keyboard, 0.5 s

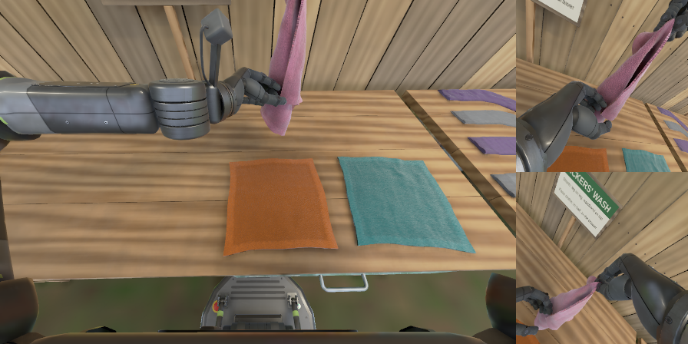R 77 40 423, -8 97 22, -34 -24 91, 0, tips 16 43 124, 22 53 126, 7 44 123, -13 47 122, -27 49 109. L 43 219 358, 87 43 24, 26 0 -96, 29, tips 15 -25 124, 21 -69 125, 4 -69 125, -12 -70 121, -28 -72 109. Base. Head 0 47. Camera 1262, 0 83 56, 100 0 0

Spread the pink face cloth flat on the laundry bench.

R> a8 s5
